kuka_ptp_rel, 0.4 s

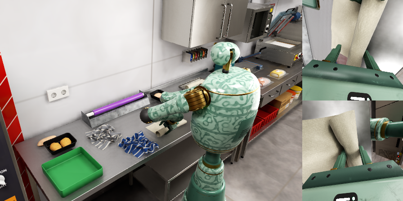R joints 55 -3 -74 38 120 -122 -8, 382 -35 32, -57 0 -82, -82 -1 57, 40. L joints 58 26 -108 109 43 -93 41, 383 86 35, 55 0 -84, -84 0 -55, 68. Torso joints 549. Base. Camera -668 1193 1105, 64 -59 -48, -67 -74 3

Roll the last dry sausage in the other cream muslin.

R: PTP_REL {A1 0.02, A2 -0.09, A3 0.01, A4 -0.14, A5 -0.02, A6 0.00, A7 -0.04}
R: GRIP(36.8)
L: PTP_REL {A1 -0.58, A2 0.10, A3 -0.19, A4 0.27, A5 -0.81, A6 -0.32, A7 0.63}
L: GRIP(61.8)
